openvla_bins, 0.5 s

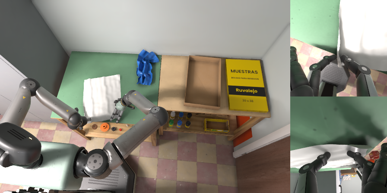R -216 88 1450, -51 33 80, -10 89 -44, 43, tips 0 -31 145, 23 103 129, 0 30 146, -23 100 132. L -436 172 1424, -3 4 100, 98 -20 3, 8, tips 0 14 145, 23 -102 129, 0 -12 146, -23 -103 129. Base. Camera 2150, -6 -43 -90

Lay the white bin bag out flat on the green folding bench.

128 127 127 128 128 128 85 128 128 128 128 128 128 128 127 128 128 128 129 128 130 128 128 127 126 0 128 124 128 128 128 128 128 132 128 128 128 128 128 128 128
